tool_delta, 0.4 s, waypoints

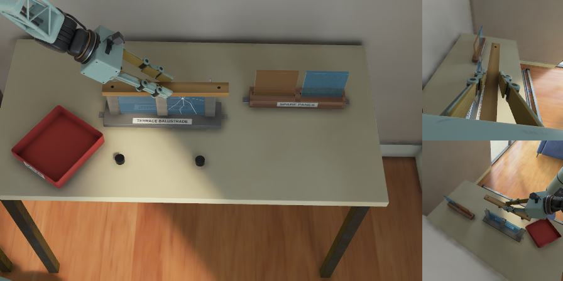R -121 1350 1010, 76 65 1, 0 1 -100, 36. Camera 1614, 1 85 52, 100 -1 0

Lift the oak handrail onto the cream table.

R441535568498500500491
